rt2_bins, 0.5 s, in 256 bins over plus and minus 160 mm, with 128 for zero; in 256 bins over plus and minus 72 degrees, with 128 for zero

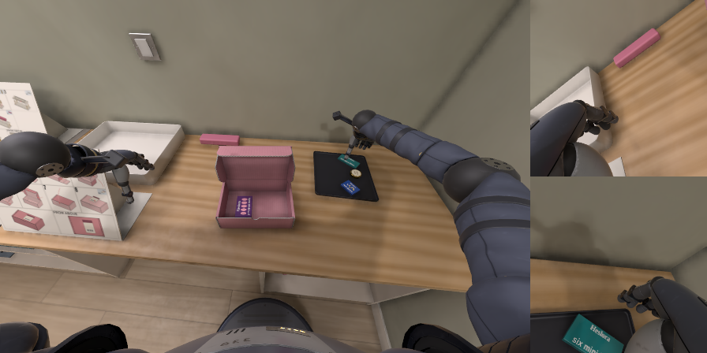R 722 -384 870, 0 0 -100, 71 -70 0, 96, tips 15 -9 124, 21 102 126, 4 104 125, -12 103 122, -28 101 104. L 448 353 990, 0 0 -100, -100 0 0, 96, tips 15 12 123, 21 -106 124, 4 -106 125, -13 -107 121, -28 -105 102. Base. Head 0 49. Camera 128 0 1376, 66 0 -75, 0 -100 0

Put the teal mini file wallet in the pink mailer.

0 128 128 97 128 128 128 65 128 140 128 128 119 128 128 117 128 128 117 128 128 117 133 128 128 128 128 128 128 0 128 128 128 128 128 128 128 128 128 128 128 128 128 128 128 128 128 128 128 128
